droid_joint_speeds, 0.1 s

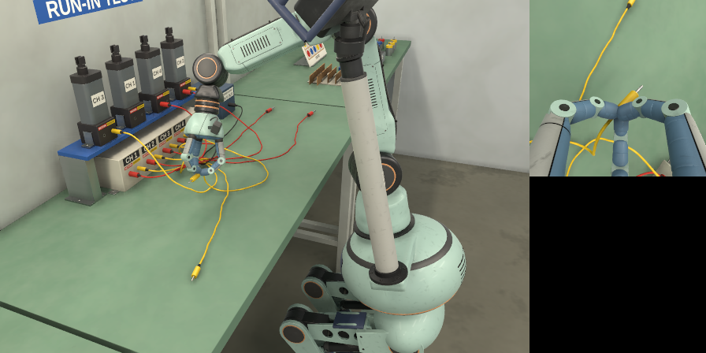R joints -26 -7 107 23 60 -3, 356 263 114, -5 45 -89, 96 28 9, 0, tips 0 -7 132, 7 4 128, -5 8 133. Torso joints 30. Base. Camera -189 1077 631, 36 -80 -48, -92 -40 -3

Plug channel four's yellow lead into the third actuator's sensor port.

[0.68, -0.07, -0.13, 0.13, 0.07, 0.60, 1.00, 0.000, 0.000, 0.000, 0.000, 0.000, 0.000, 0.000, 0.000, 0.000, 0.000, 0.000, 0.000, 0.00]
